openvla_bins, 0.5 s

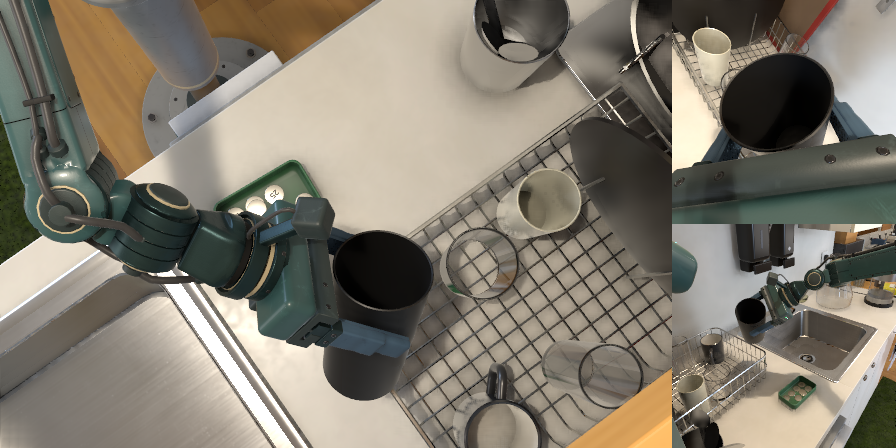R 42 67 671, 81 29 51, 13 76 -64, 84. Camera 1826, 0 -11 -99

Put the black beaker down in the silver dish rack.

149 137 128 196 148 146 171
